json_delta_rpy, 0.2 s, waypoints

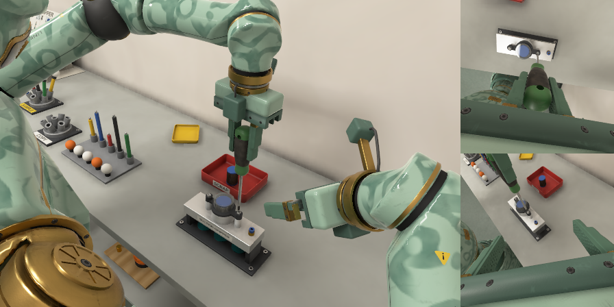R 431 -260 269, 25 71 -66, 94 -33 0, 110. L 441 -108 281, 0 1 -100, 13 -99 -1, 32. Base. Camera 80 -455 614, 57 60 -57, 75 -66 5

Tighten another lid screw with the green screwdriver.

{"right": {"position": {"x": -0.2, "y": 0.0, "z": 0.2}}, "left": {"position": {"x": 0.6, "y": -0.1, "z": 0.0}, "rotation": {"roll": 0.0, "pitch": 0.0, "yaw": 0.9}, "grip": 0.20}}
